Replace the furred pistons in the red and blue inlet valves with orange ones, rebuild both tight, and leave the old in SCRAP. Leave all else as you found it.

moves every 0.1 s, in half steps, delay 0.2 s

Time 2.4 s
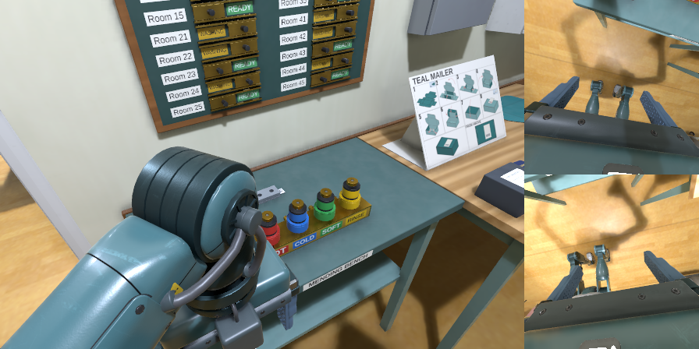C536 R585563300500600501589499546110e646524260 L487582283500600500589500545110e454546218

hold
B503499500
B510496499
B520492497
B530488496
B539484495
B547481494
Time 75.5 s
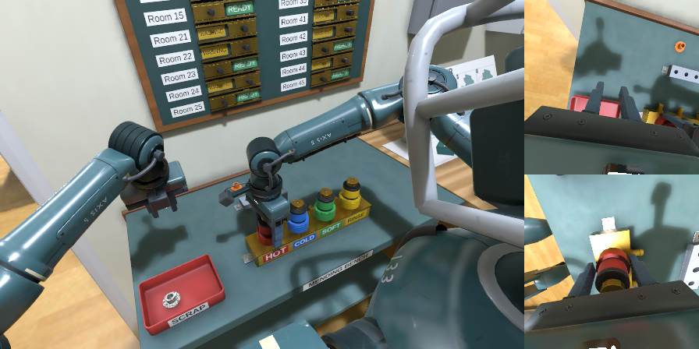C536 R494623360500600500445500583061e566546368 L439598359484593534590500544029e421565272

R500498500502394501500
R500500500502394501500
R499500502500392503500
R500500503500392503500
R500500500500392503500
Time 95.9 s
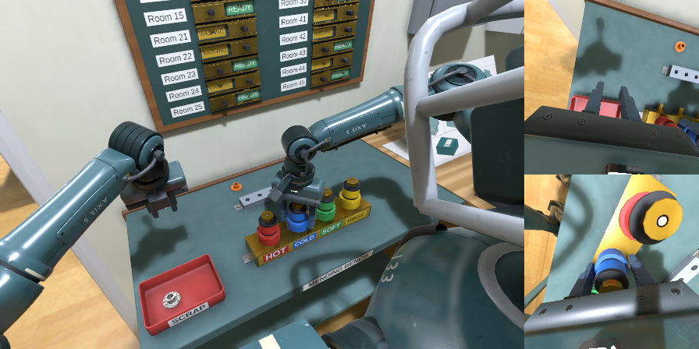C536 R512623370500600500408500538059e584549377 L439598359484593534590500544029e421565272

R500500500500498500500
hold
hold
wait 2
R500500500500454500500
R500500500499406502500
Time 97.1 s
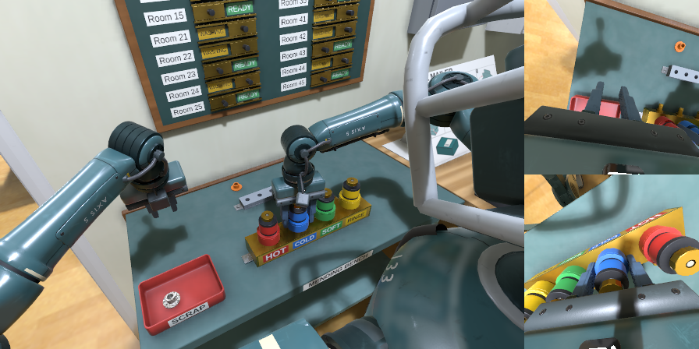C536 R512623370501600500406501466053e585553379 L439598359484593534590500544029e421565272

R497500500498384506500
R497500500498384506500
R498500499498384506500
R498500499497384505500
R497500498498384503500
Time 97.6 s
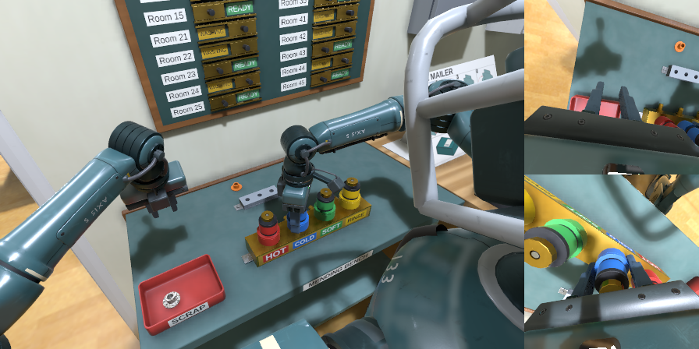C536 R512623370501600501483501402053e585557380 L439598359484593534590500544029e421565272

R497500498498384503500
R497500498498384503500e500512503
R498500499499384502500
R500500497499384502500
R500500497499384502500
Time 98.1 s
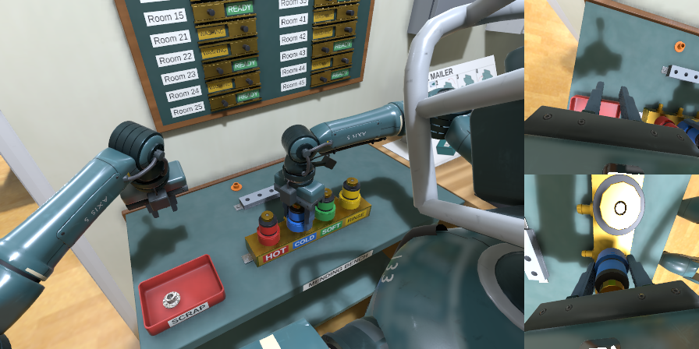C536 R512623370500600501577500436053e586561381 L439598359484593534590500544029e421565272

R500500497499384502500
R500500497498384503500e503510502
R500500497498384503500
R500500497499384504500
R500500497499384504500
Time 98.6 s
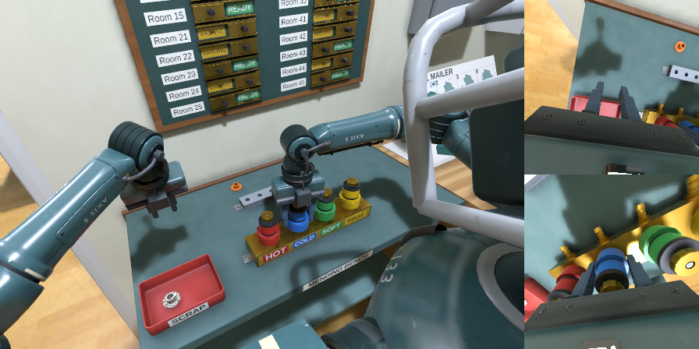C536 R512623370501600500594499534053e586564382 L439598359484593534590500544029e421565272

R501500498498384503500
R501500498498392503510e506504502
R501500498498428503508
R501500498498476503500
R500500500497536500500
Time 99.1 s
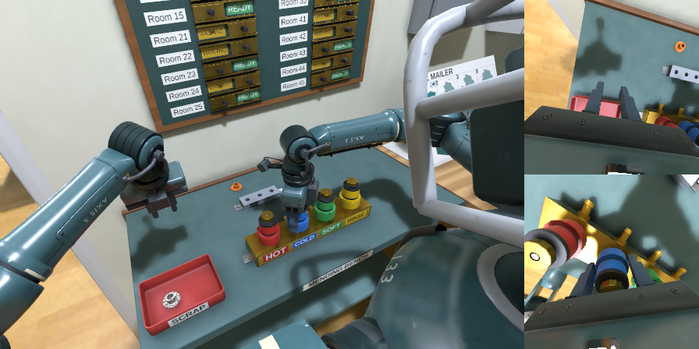C536 R512623370501600501523499597061e586567382 L439598359484593534590500544029e421565272

R500500500498584499500
R500500500498606499500
R498500499498610499500
R500500500500610497500
R500500500500610497500
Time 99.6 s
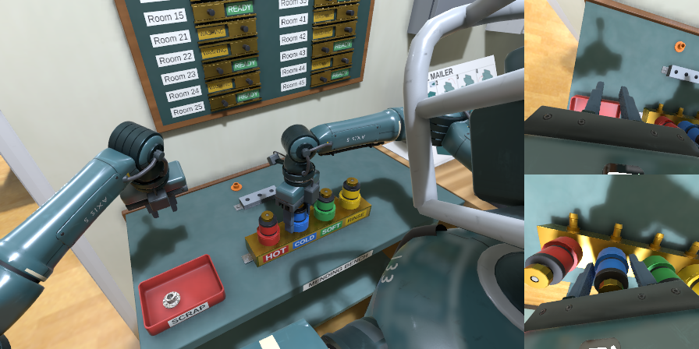C536 R512623370500600500569500572061e586566382 L439598359484593534590500544029e421565272

R500500500500610497500
R500500500501610498500e500484497
R500500500501610498500
R500500500498610499500
R500500500498610499500
